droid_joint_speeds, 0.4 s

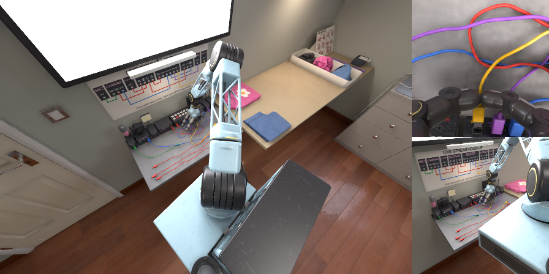R joints 52 64 23 91 -36 30 -94, 650 -409 31, 5 2 -100, 10 99 3, 0, tips 0 -12 158, 30 115 165, 0 9 161, -30 114 165. Torso joints 633. Base. Camera -9 150 994, 41 -42 -81, -72 -69 0

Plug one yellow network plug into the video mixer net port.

[-0.07, 0.01, -0.04, -0.05, 0.00, 0.02, 0.06, 1.00, 0.000, 0.000, 0.000, 0.000, -0.012, 0.010, 0.000, 0.000, 0.000, 0.000, -0.008, 0.004, 0.000, 0.000, 0.000, 0.000]
